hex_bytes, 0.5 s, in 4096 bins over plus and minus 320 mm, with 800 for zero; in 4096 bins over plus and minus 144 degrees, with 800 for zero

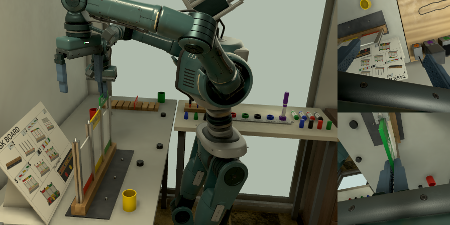R -245 462 1324, 1 98 19, -100 -1 8, 4. L -218 274 877, 0 100 0, -56 0 -83, 110. Base. Camera 763, 1 37 93, 100 -3 0

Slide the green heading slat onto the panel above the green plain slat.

80E80084E800800800FFF800800800800800800000800800800
